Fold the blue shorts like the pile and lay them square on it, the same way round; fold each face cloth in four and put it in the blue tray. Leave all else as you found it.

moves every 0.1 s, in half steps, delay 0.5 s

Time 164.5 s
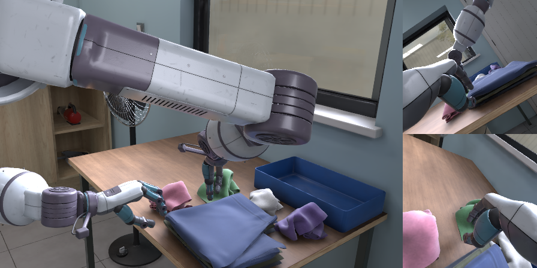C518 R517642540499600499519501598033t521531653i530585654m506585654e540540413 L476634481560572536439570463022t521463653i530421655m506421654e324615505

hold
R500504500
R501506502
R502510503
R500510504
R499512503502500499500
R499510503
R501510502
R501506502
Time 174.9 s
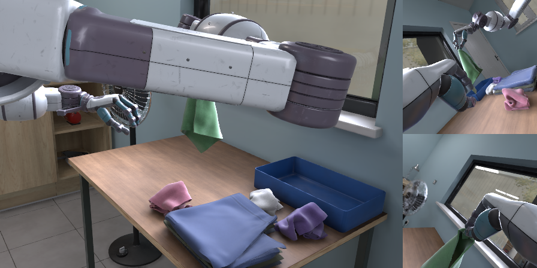C518 R505536552513575565514434573000t521545654i528561654m506560654e546525394 L444598571569571483432571517022t521463653i530421655m506421654e289571540

hold
hold
hold
hold
hold
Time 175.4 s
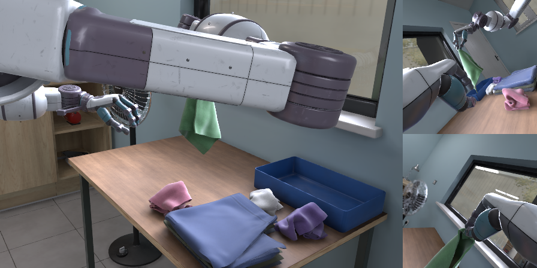C518 R505536552513575565514433573000t521545654i528561654m506560654e546525394 L444598571569571483432571517022t521463653i530421655m506421654e289571540

hold
hold
hold
hold
hold
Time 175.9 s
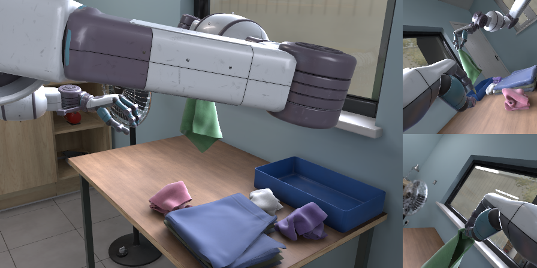C518 R505536552513575565514433573000t521545654i528561654m506560654e546525394 L444598571569571483432571517022t521463653i530421655m506421654e289571540

hold
hold
hold
hold
hold
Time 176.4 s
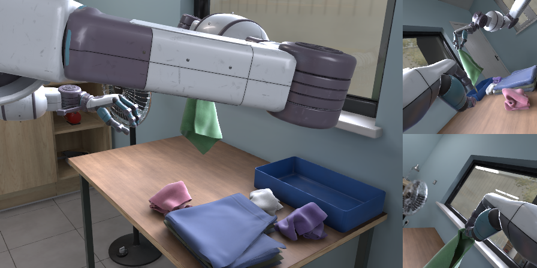C518 R505536552513575565514433573000t521546654i528561654m506560654e546525394 L444598571569571483432571517022t521463653i530421655m506421654e289571540

hold
hold
hold
hold
hold
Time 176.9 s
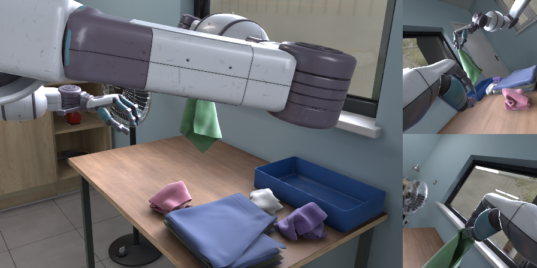C518 R505536552513575565514433573000t521546654i528561654m506560654e546525394 L444598571569571483432571517022t521463653i530421655m506421654e289571540

hold
hold
hold
hold
hold
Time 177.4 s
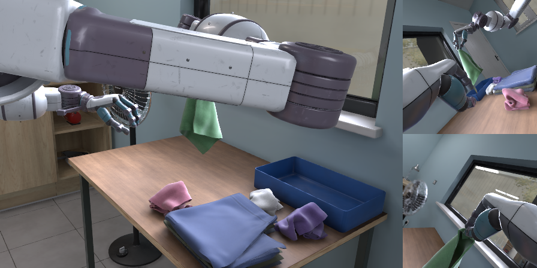C518 R505536552513575565514433573000t521546654i528561654m506560654e546525394 L444598571569571483432571517022t521463653i530421655m506421654e289571540

hold
hold
hold
hold
hold
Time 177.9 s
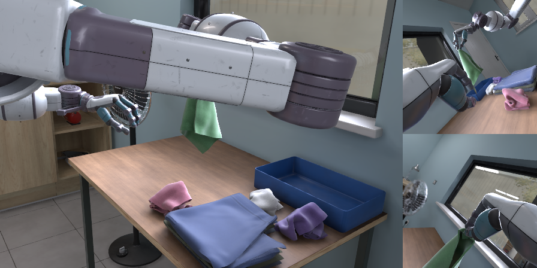C518 R505536552513575565514433573000t521546654i528561654m506560654e546525394 L444598571569571483432571517022t521463653i530421655m506421654e289571540

hold
hold
hold
hold
hold
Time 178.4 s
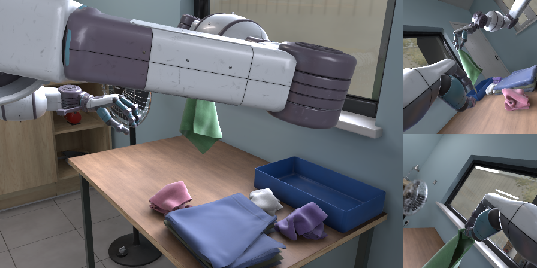C518 R505536552513575565514433573000t521546654i528561654m506560654e546525394 L444598571569571483432571517022t521463653i530421655m506421654e289571540

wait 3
B502502500
B507506500
B514513500
B522520500
B528526500
B533530500
B537533500
B538535500
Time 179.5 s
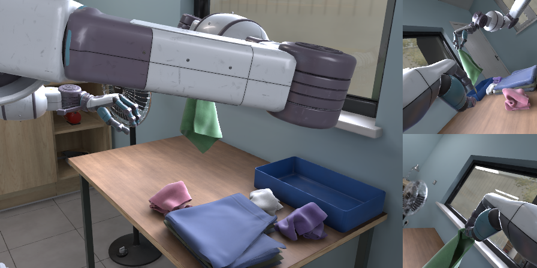C518 R505536553513574565514433573000t521546654i528561654m506560654e547525396 L444598572569571483432571517022t521463653i530421655m506421654e289571542

L500500500 B538535500
B537534500
B534531500
B529527500
B523521500
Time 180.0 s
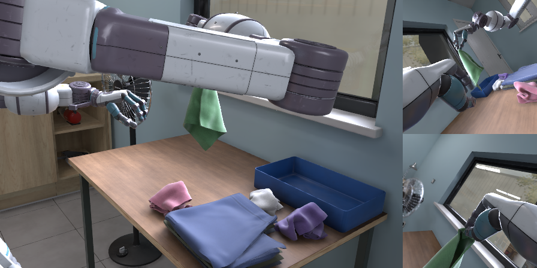C518 R509536574513575565514433573000t521546654i528561654m506560654e551526415 L448598592569571483432571517022t521463653i530421655m506421654e293571562

B516515500
B509508500
hold
hold
hold
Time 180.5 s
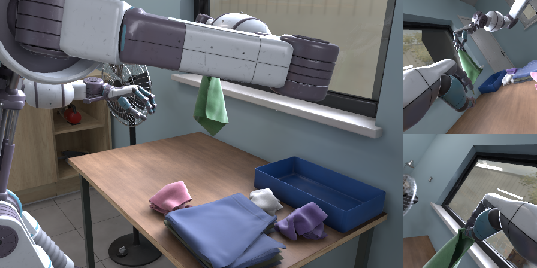C518 R514537599513575565514434574000t521546654i528561654m506560654e555525440 L453599618569571483431571517022t521463653i530421655m506421654e298571586

hold
hold
hold
hold
hold
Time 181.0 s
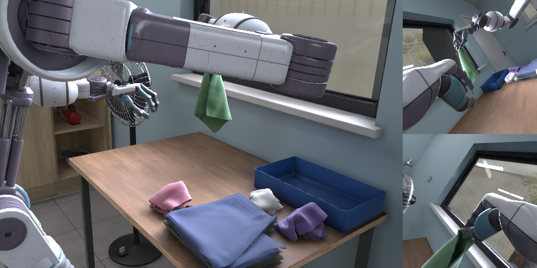C518 R515536604513575565514434573000t521546654i528561654m506560654e557525446 L454598623569571483432571517022t521463653i530421655m506421654e299571592

hold
hold
hold
hold
hold
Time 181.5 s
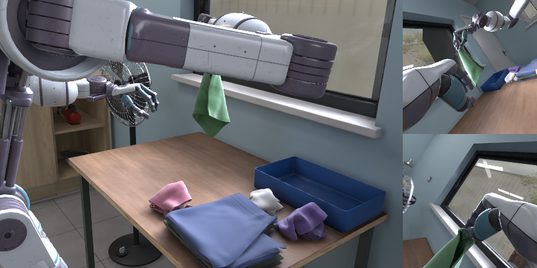C518 R515537605513575565514434573000t521546654i528561654m506560654e557525446 L454598623569571483432571517022t521463653i530421655m506421654e299571592

hold
hold
hold
hold
hold
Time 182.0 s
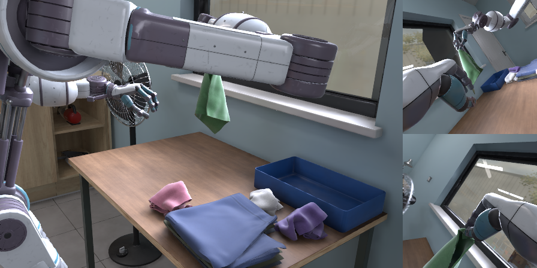C518 R515536604513575565514433573000t521546654i528561654m506560654e557525446 L454598623569571483432571517022t521463653i530421655m506421654e299571592

hold
hold
hold
hold
hold
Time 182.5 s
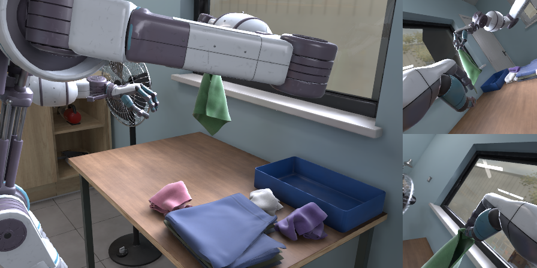C518 R515536604513575565514433573000t521546654i528561654m506560654e557525446 L454598623569571483432571517022t521463653i530421655m506421654e299571592

hold
hold
hold
hold
hold
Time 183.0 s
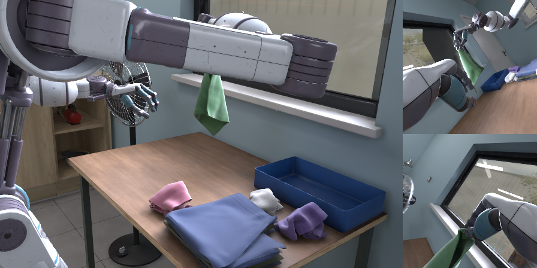C518 R515536604513575565514433573000t521546654i528561654m506560654e557525446 L454598623569571483432571517022t521463653i530421655m506421654e299571592

hold
hold
hold
hold
hold
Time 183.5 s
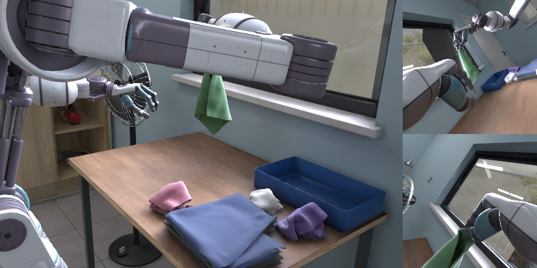C518 R515536604513575565514433573000t521546654i528561654m506560654e557525446 L454598623569571483432571517022t521463653i530421655m506421654e299571592

hold
hold
hold
hold
hold
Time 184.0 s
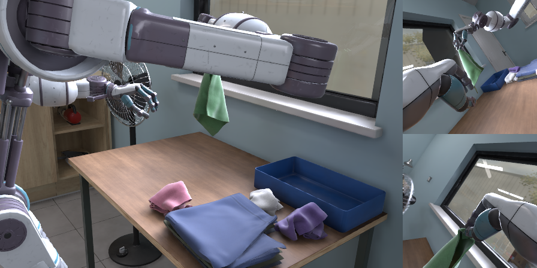C518 R515536604513575565514433573000t521546654i528561654m506560654e557525446 L454598623569571483432571517022t521463653i530421655m506421654e299571592

hold
Le505520485
Le512540472
Le517552465
Le520552463
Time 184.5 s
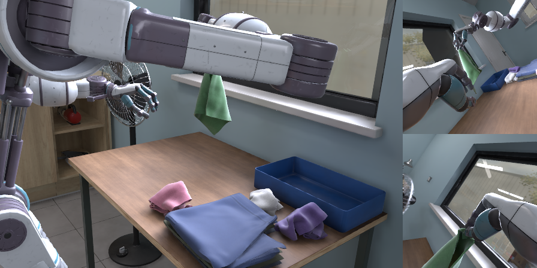C518 R515536604513575565514433573000t521546654i528561654m506560654e557525446 L454598623569571483432571517022t521463653i530421655m506421654e299571592

Le523552464
Le528552464
Le528554461
Le536552461
Le537552460
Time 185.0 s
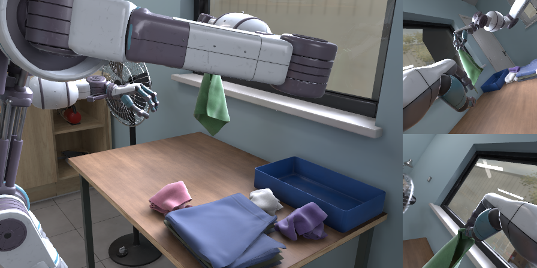C518 R515537604513575565514434573000t521546654i528561654m506560654e557526446 L454598623569571483432571517022t521463653i530421655m506421654e301577588

Le542552460
L502500499t500503500i500497500m500497500e538544465
R501498502500504500500 L504496500496498498500t500506500i500494500m500494500e525528475
R502500503498506501500 L507498496491494496500t500509500i500491500m500491500
R502504503497508502500 L509500495485490495500t500508500i500492500m500492500
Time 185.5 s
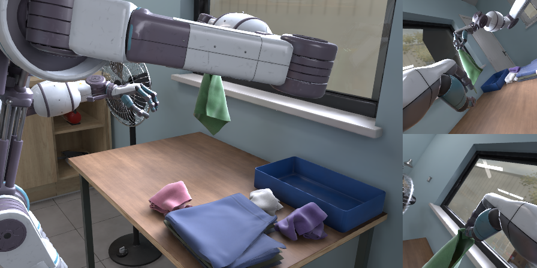C518 R515536604513575565514433573000t521546654i528561654m506560654e557526446 L454598623569571483432571517022t521463653i530421655m506421654e309591577

R505500504497510502500 L510496494483490491500
R505500504497512502500 L512494493481488490500
R505502504497512502500 L513496490478486490500
R505502504497512502500 L513496490478486490500
R507500505497514502500 L514494492480486489500
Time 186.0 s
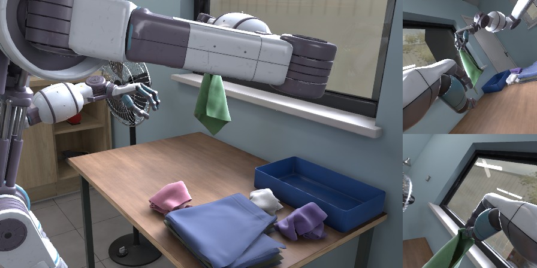C518 R516537605514575565516434573000t521546654i528561654m506560654e557526447 L455598623570569482432572513034t521469653i530415655m506415654e316601569

R506500506497514502500 L516494491480486489500e520526454
R506502506497514502500 L516496491478486490500
R506502506497514502500 L516496491478486490500
R506500506497514502500 L514494492480486489500
R506500506497512502500 L513496490480486489500
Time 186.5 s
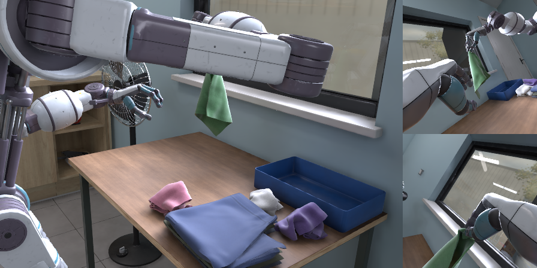C518 R517537605519577561525437573000t521546654i528561654m506560654e556526452 L458596620578559479438578492043t521474653i530410655m506410654e319606560

R506500506497512502500e497492523 L513496490480486489500
R506500506497514502500e498490524 L515494489478486490500
R505502504497514502500 L515496489478486490500
R506504506497514502500 L515498489478486490500
R506500506497512502500 L516494491480486489500e524516449
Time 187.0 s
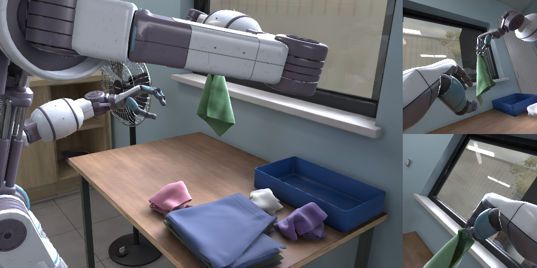C518 R519537607524579556535439571000t521546654i528561654m506560654e555527458 L463594618586547478448580470043t521474653i530410655m506410654e323611549

R506498506497512502500 L516494491480486489500
R507500505497514502500 L515496489480486489500
R507502505497514502500 L515496489478486490500
R504502507497514502500 L515494489478486490500e504504470
R504500507497514502500 L515494489478486490500e505504472
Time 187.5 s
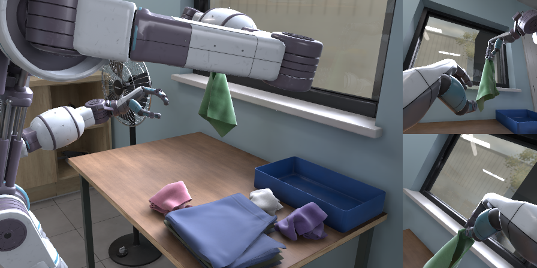C518 R521538608528582550545442568000t521546654i528561654m506560654e555526464 L467593616592534481461576448043t521474653i530410655m506410654e327615538

R506502506495512503500 L515498489478486490500e509504467
R506500506497512502500 L515494489480486489500
R507500505497514502500 L516494488480486489500
R507504505497514502500 L515496487478486490500
R506500506497512502500e494490526 L515494489478486490500
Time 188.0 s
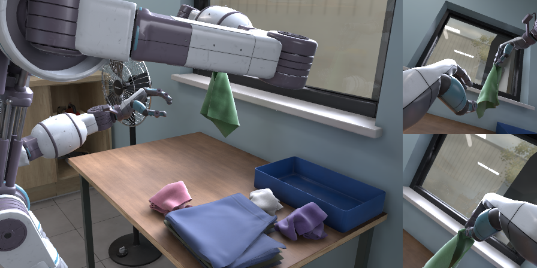C518 R523538609532584545554445564000t521546654i528560654m506560654e553526470 L471590613597521488476567430043t521474653i530410655m506410654e331617528

R506502506497512502500 L515494489479486491500
R506502506495514503500 L516494488479486491500
R506500506495514503500 L516496488480486489500
R506500506497514502500 L516496488480488489500
R507502505497512502500 L518494487478488490500
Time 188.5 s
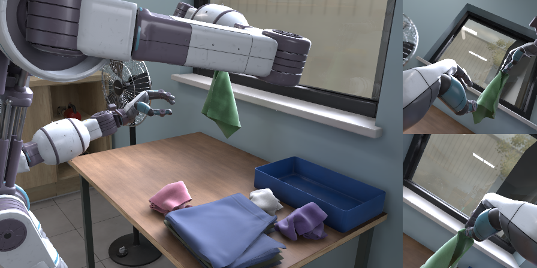C518 R525539610535586538563449559000t520546654i528560654m506560654e551525477 L475589611599510497492553416043t521474653i530410655m506410654e334618520

R508502507497512502500 L516492488478486490500
R507500508496514500500 L515494489478486490500e527506478
R506502506497514502500 L516496488479486491500e530506476
R506500506497512502500 L518494487479486491500e536506470
R507502505497512502500 L516492488479488491500e540504468
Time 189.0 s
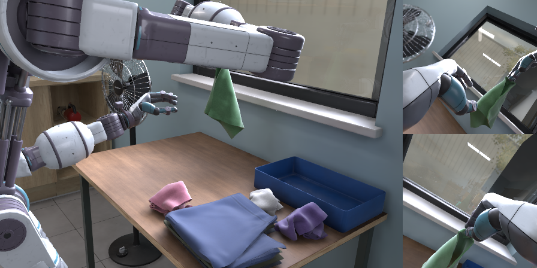C518 R526539612536588531570452553000t520546654i528560654m506560654e549524484 L479587609600501508507536407043t521474653i530410655m506410654e337619515

R506500503497512502500 L516494488481488490500e529504486
R505502504497510502500 L514496492483490491500e517504502
R503500505498508501500 L510496494487492494500e513504506
R500500504498506501500 L507496496491494496500e508504507
R501500502
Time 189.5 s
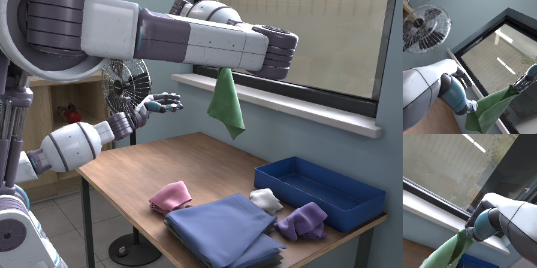C518 R528540613538590524577455546000t520546654i528560654m506560654e547524490 L483585606598494521522516404043t521474653i530410655m506410654e344621509

hold
R502498499
hold
hold
hold
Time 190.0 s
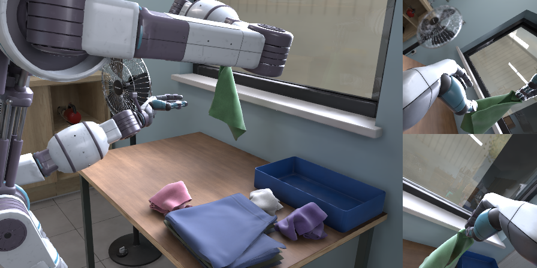C518 R529540614538591519581458540000t520546654i528560654m506560654e545523494 L486584604595491530530500405043t521474653i530410655m506410654e350622507

hold
hold
hold
hold
hold
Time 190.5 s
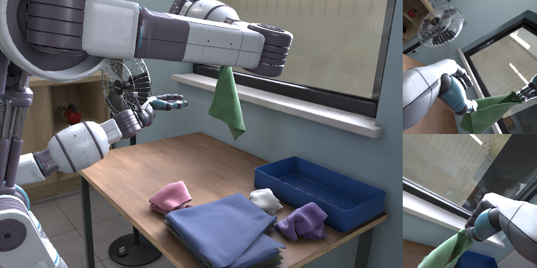C518 R530540614538591519581458540000t520546654i528560654m506560654e545523494 L486584604595491530531500405043t521474653i530410655m506410654e350622507

hold
hold
hold
hold
hold
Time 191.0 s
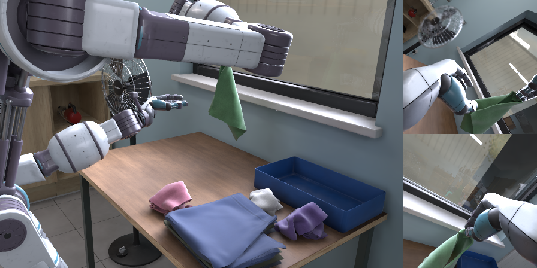C518 R530540614538591519581458540000t520546654i528560654m506560654e545523494 L486584604595491530531500405043t521474653i530410655m506410654e350622507

hold
hold
hold
hold
hold
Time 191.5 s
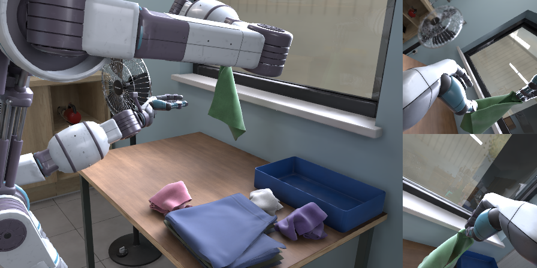C518 R530540614538591519581458540000t520546654i528560654m506560654e545523494 L486584604595491530531500405043t521474653i530410655m506410654e350622507

hold
hold
L504494502t500497500i500502500m500502500
L507484505500502500500t500496500i500505500m500505500
L512476509501504497500t501493499i500504499m500501499
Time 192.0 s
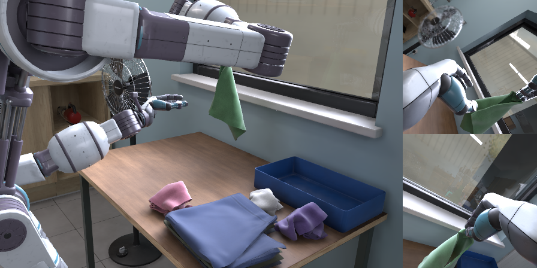C518 R530540614538591519581458540000t520546654i528560654m506560654e545523494 L486584604595491530531500405043t521474653i530410655m506410654e350622507

L515472510501506497500t500499500i500501500m500501500
L519468512501506497500t500499500i500502500
L521462513501506497500t500494499i500505499m500503500e509506564
L524462514501506497500t500501500i500501500m500502500
L527464515501508497500
L529468515501508497500
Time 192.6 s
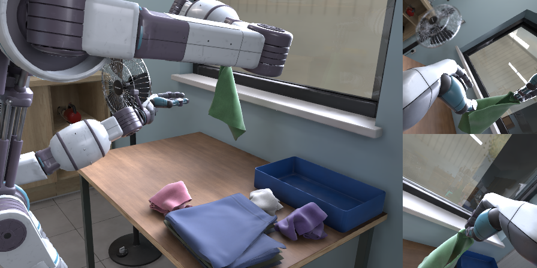C518 R530540614538591519581458540000t520546654i528560654m506560654e545523494 L488581605595490529529500404036t521470653i530414655m506413654e350623511

L529468515501506497500i500499500
L531470514501506497500
L533470513501508497500e522500559
L534474515501508497500e523498561
L537476516501508497500e526496554
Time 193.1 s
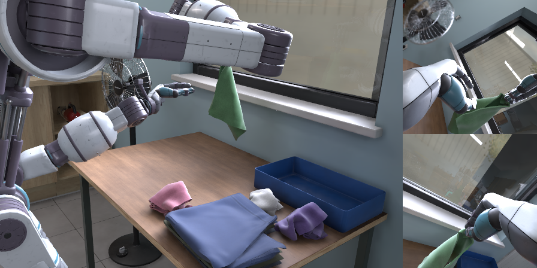C518 R530540614538591519581458540000t520546654i528560654m506560654e545523494 L494571609596488523524500403033t521468653i530416654m506415654e354624526

L538478515501506497500e531496547
L539478512501504497500e536496539
L541484511
L543484510
L543488510
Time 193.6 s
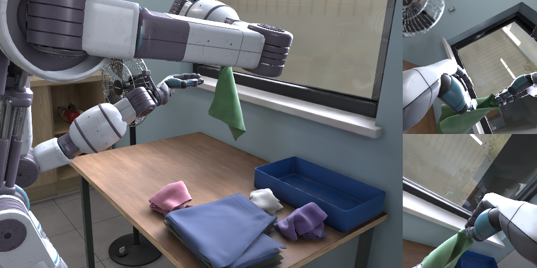C518 R530540614538591519581458540000t520546654i528560654m506560654e545523494 L503563612597485517517500402035t521470653i530415654m506415654e360625540

L543492510e542498522
L541494511e538496522
L536496514e535496517
L528498512e528496509
L520500507e520498507
